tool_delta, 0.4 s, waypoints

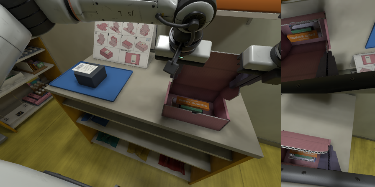R 324 254 295, 15 87 48, 96 -2 -27, 2. L 128 255 356, 16 87 47, -95 -1 32, 2. Base. Head 16 45. Camera 1218, 0 71 71, 100 0 0

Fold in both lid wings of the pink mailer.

R475497505499526509498 L524497503498474491524 B500500500 E499500
